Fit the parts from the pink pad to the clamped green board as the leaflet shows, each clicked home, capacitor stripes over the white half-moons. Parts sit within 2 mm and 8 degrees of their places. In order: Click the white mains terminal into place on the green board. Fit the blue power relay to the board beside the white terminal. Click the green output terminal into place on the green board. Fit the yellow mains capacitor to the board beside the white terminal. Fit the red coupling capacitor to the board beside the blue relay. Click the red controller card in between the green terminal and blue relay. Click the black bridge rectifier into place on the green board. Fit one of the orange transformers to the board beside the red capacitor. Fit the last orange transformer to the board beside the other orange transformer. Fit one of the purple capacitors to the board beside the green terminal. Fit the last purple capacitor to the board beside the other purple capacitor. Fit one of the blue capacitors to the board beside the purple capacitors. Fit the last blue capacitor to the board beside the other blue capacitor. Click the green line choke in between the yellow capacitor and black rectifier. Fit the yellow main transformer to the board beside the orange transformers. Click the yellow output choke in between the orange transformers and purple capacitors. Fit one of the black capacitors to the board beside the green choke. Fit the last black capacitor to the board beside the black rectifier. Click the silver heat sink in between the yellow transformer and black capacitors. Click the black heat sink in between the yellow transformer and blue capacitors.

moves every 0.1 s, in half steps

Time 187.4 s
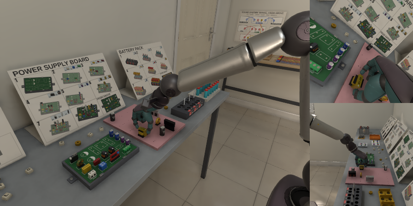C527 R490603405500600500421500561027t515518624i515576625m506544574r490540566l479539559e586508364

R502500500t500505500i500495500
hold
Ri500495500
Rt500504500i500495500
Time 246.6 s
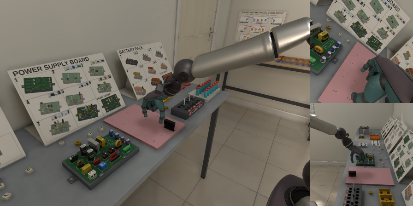C527 R502591409499600500421500561039t515509624i515584626m506544574r490540566l479539559e598504359

R614510559
R591518548
R566524534
R539520520
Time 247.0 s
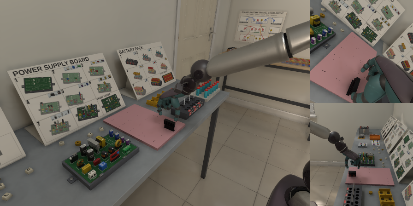C527 R516594416500600499420500560039t515509624i515584626m506544574r490540566l479539559e606503359

hold
hold
hold
hold
R502510500
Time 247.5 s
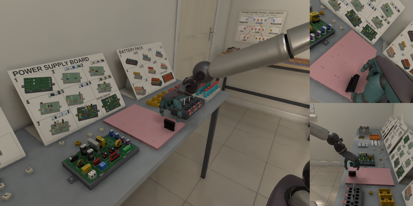C527 R517595417500600499420500560039t515509624i515584626m506544574r490540566l479539559e607503360

R502522500502500500500
R502532498
R502532498
R502522498
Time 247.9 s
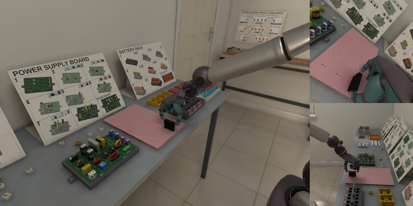C527 R517600417500600500420500560039t515509624i515584626m506544574r490540566l479539559e606504361

R502512498
R502504498500502500500
Rt500505500i500495500
hold
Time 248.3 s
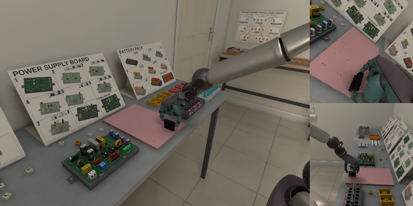C527 R518601417500600500421500561035t515512624i515581626m506544574r490540566l479539559e605504361

Rt500505500
Rt500504500i500495500
Rt500504500i500495500
Rt500499500i500499500
Rt500504499i500495499
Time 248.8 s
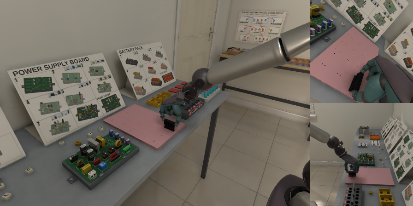C527 R517601417500600500421500561031t515514624i515577626m506544574r490540566l479539559e605504361

Rt500510499i501490498m500500497r500500497l500500498
R502496500t501514498i502487498l501500497
R500478500m500500497r500500497
R496456498t501514498i501487498m500500497r500500497l501501497
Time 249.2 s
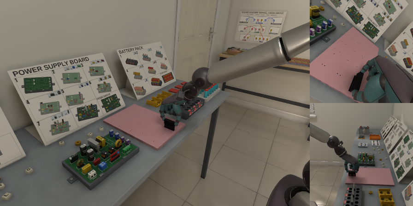C527 R517600417500600500421500561029t515516624i516576625m506544571r490540563l479539556e605504361

R473432488m500500497
R448420477m500500497r500500497l500500498
R413432461m500500497r500501497l500500498e467500492
R391452453500502502500e448506507
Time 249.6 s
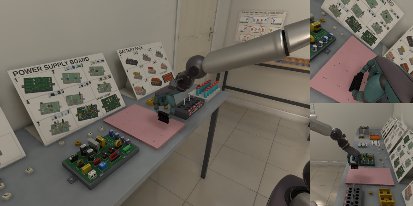C527 R508589413500600500421500561029t515516624i515576625m506544567r490541559l479540553e604503358

R376474446m500500497r500501497l500501498e431514518
R370486442e419518521
R368494440502502502500e411524520
R368498440502504502500m500501498r500501499l500501499e407528518
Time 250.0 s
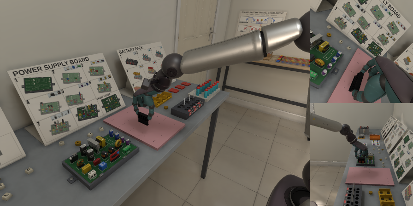C527 R488587404499600500422500562029t515516624i515576625m506544564r490541557l478541552e592505361

R368500440
R368502442
R372516444502502502500
R385532449502502502500
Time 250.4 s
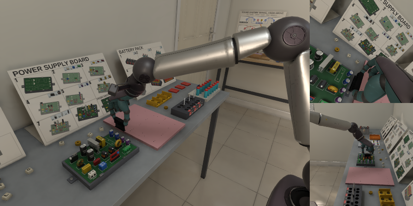C527 R467588395499600501423499563029t515516624i515576625m506545563r490542556l478542551e577511363

R419548461
R454554477
R483542491
hold
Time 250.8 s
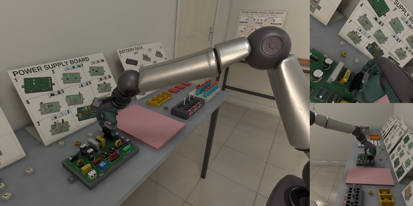C527 R459596392499600501423498564029t515516624i515576625m506545563r490542556l478542551e566516363

R502508498500500502500
hold
hold
hold
R502500502496496500500
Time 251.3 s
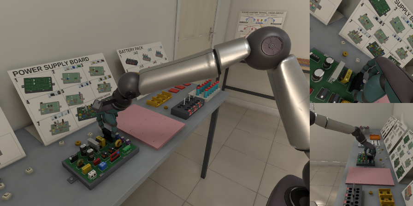C527 R459597391498600501423498564029t515516624i515576625m506545563r490542556l478542551e566516363

R502504504494494498500
hold
hold
hold
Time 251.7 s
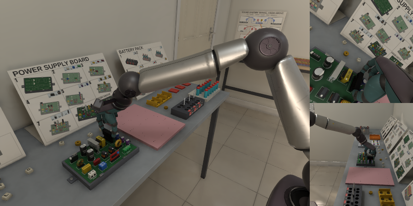C527 R459598392499600499421500562029t515516624i515576625m506545563r490542556l478542551e566517365

R502498500500498500500
hold
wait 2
R502498500498500500500
hold
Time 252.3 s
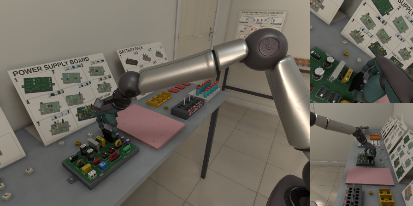C527 R459598392499600499421500561029t515516624i515576625m506545563r490542556l478542551e566517365

R502500500498500502500
R502502500498500502500
hold
R502504500
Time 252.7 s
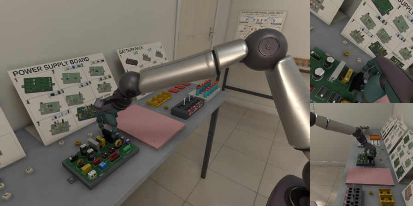C527 R458598392499600498421500561029t515516624i515576625m506545563r490542556l478542551e566517366

hold
hold
hold
R504498500
R504494500
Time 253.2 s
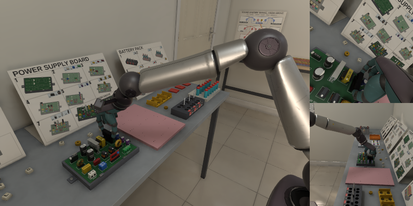C527 R458598392499600497421500561029t515516624i515576625m506545563r490542556l478542551e566518366

hold
hold
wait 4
R502498500
R502500500
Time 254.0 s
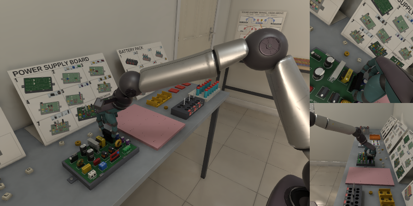C527 R459598392499600497421501561029t515516624i515576625m506545563r490542556l478542551e566517366

R502502502
R502504502
R502504500
hold
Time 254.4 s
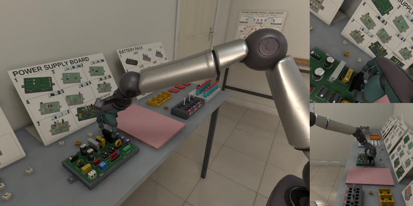C527 R458598392499600497421500561029t515516624i515576625m506545563r490542556l478542551e566517366

hold
hold
R502498502
R504494502
hold
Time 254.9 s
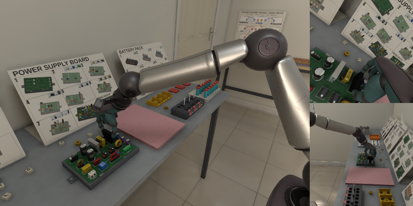C527 R458598392499600497421501561029t515516624i515576625m506545563r490542556l478542551e566517366

hold
R502498500
R502500500
R502502500
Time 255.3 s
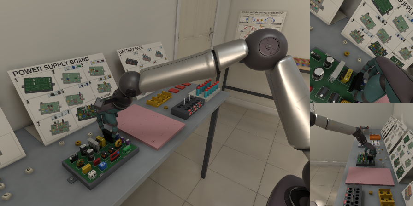C527 R459598392499600497421501561029t515516624i515576625m506545563r490542556l478542551e566517366

R502504500
hold
hold
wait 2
R504502500t501521496i502480496m500500501
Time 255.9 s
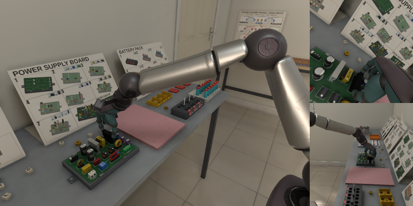C527 R458599392499600497421501561029t515516624i515576625m506545563r490542556l478542551e566518366

R502504498t502529493i504472492r499501500
R504508498500502500500
R504512498500504500500t502530493i504471492
R504514500m500500499
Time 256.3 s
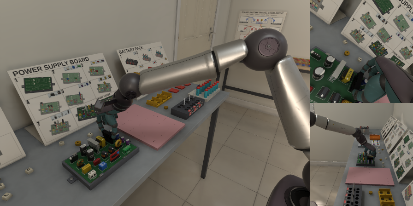C527 R458599392498600498421500562028t515517624i516575625m506545564r490543556l478542551e566517365

R504516500
R504518500
hold
hold
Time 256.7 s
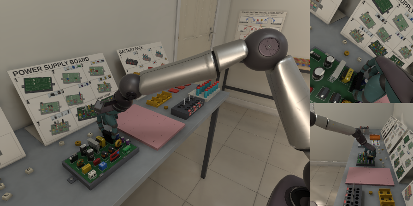C527 R459599392498600498422500563028t515517624i517575625m506545563r490543556l478542551e565517365

hold
R504506498t503523495i501478495
R502494498t501508499i500492499
R502478500t500499500i500501500e506500506
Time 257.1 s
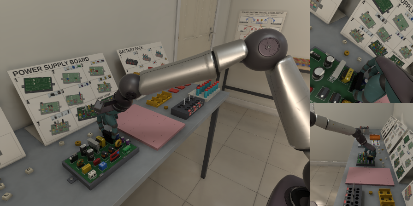C527 R459599392498600498422500563029t514517624i516576625m506545563r490543556l478542551e566518365

R504456500e512494503
R510422497t500497500i501502500e524484496
R519394491t500496500i501503500e535472488
R539388484t501493500i500507500m500499505r500499502l501498502
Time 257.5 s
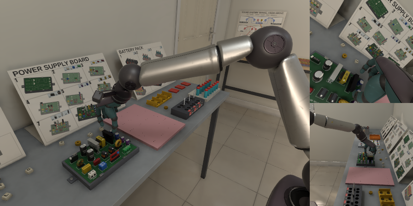C527 R459590391499600498422500563034t514513624i517579625m506545563r490543556l478542551e569515364

R560390472i499506500m500499506r500498506l501498505
R580404465m500500506r500499505l500499504
R592420458i499502500m500500506l500499503
R586442461m500500505r500500502l500500502
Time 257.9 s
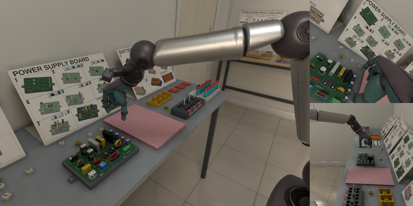C527 R470574386498600498422500563041t515508624i516585625m506544570r490541562l478539556e581507358

R570462468m500500504r500500502
R545478479r500500502l501500502
Rr500500502
Rl500500502
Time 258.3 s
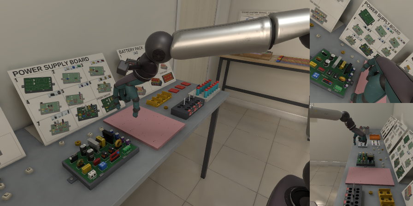C527 R478569382498600498422500562042t515508624i515585625m506544574r490541564l479539558e589503352

R506498500l500500501
Rr500499501
hold
Rr500499501
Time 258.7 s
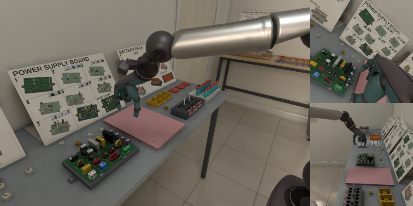C527 R479569382499600497422501563042t515508624i515585625m506544574r490540565l478539559e589503352

hold
hold
hold
hold
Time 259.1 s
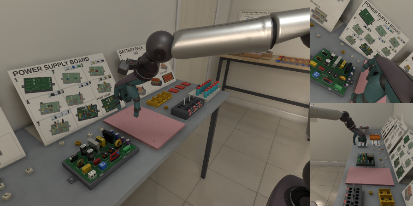C527 R479569382499600497422501563042t515508624i515585625m506544574r490540566l478539559e589503352

done
